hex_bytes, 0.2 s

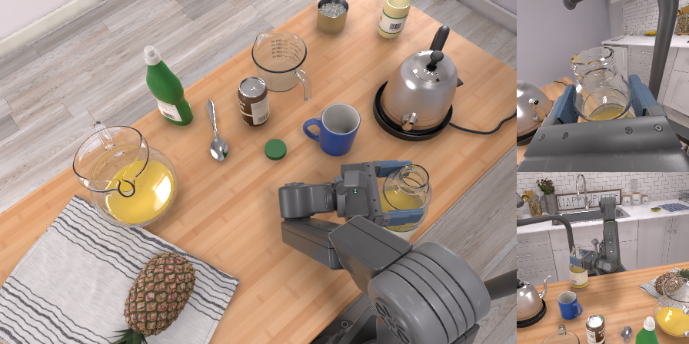R 206 585 249, 100 -9 2, 2 -2 -100, 74. Camera 762, -6 89 45, 100 7 0

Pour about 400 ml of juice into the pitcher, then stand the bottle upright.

7F27FD7FD800795813008
